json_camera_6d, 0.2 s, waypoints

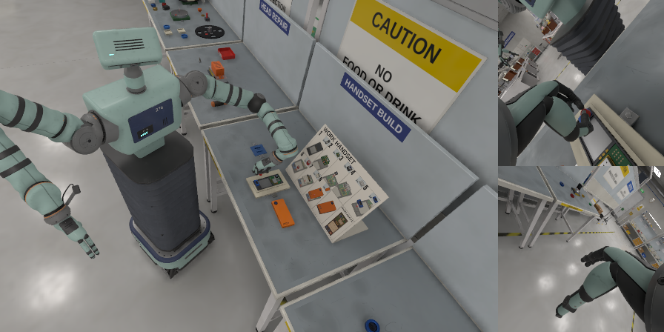R -500 237 848, -8 65 75, 74 55 -40, 81, tips 13 -10 103, 18 89 104, 3 90 105. L 52 37 1278, -9 62 78, 96 -15 23, 5, tips 15 -26 91, 16 -48 92, 5 -38 55. Base. Camera 1041, 8 -65 -75
{"right": {"position": [-0.500, 0.237, 0.848], "rotation": [0.673, -0.523, 0.523, 0.735, 0.549, -0.397], "gripper": 0.081, "thumb": [0.013, -0.010, 0.103], "index": [0.018, 0.089, 0.104], "middle": [0.003, 0.090, 0.105]}, "left": {"position": [0.052, 0.037, 1.278], "rotation": [-0.260, -0.767, 0.587, 0.961, -0.148, 0.233], "gripper": 0.005, "thumb": [0.015, -0.026, 0.091], "index": [0.016, -0.048, 0.092], "middle": [0.005, -0.038, 0.055]}, "base": [0.000, 0.000, 0.000]}

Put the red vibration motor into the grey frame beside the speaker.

{"right": {"position": [-0.500, 0.237, 0.848], "rotation": [0.673, -0.523, 0.523, 0.735, 0.548, -0.398], "gripper": 0.081, "thumb": [0.013, -0.010, 0.103], "index": [0.018, 0.089, 0.104], "middle": [0.003, 0.090, 0.105]}, "left": {"position": [0.048, 0.093, 1.264], "rotation": [-0.379, -0.736, 0.561, 0.921, -0.242, 0.306], "gripper": 0.000, "thumb": [0.015, -0.030, 0.090], "index": [0.016, -0.044, 0.090], "middle": [0.005, -0.038, 0.055]}, "base": [-0.001, 0.000, 0.000]}
